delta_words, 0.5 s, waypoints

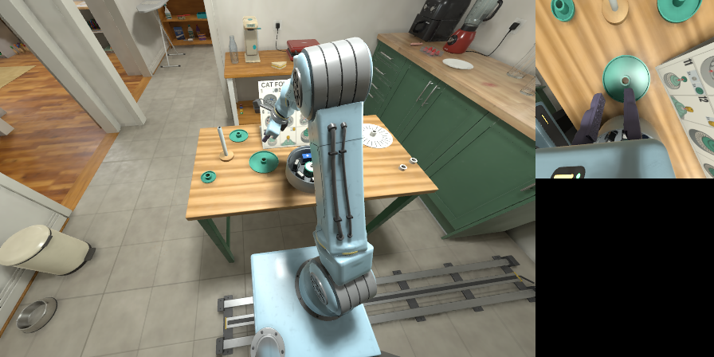R -5 466 581, -48 88 8, 17 0 99, 29. Base. Camera 1490, 0 80 60, 100 0 0

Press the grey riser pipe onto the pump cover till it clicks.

R left 193 up 42 away 46 ccw 17 tipleft 6
